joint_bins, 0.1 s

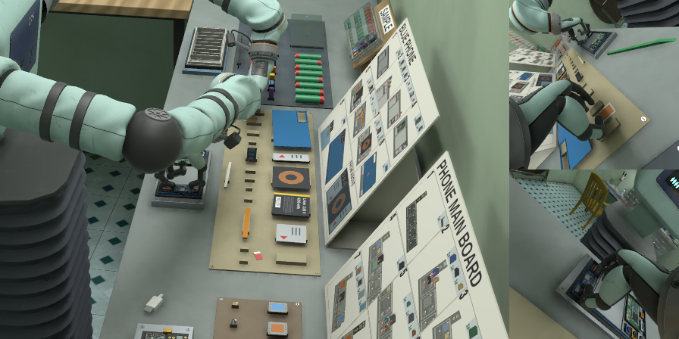R joints 83 31 -78 87 -110 120 33, 392 -54 20, 6 -10 -99, -100 -3 -5, 14, tips 15 21 91, 15 57 92, 5 37 53. L joints 75 70 -81 83 151 -69 -62, 509 264 20, -1 0 -100, 4 100 0, 14, tips 14 -21 91, 14 -58 91, 5 -37 62. Torso joints 228. Base. Camera 530 -1356 853, -1 86 -52, 100 4 5

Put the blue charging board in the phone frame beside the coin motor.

128 128 128 128 128 128 128 0 128 128 128 128 128 128 128 128 128 128 128 128 128 128 128 128 43 128 128 128 128 128 128 128 128 128 128 128 128 128
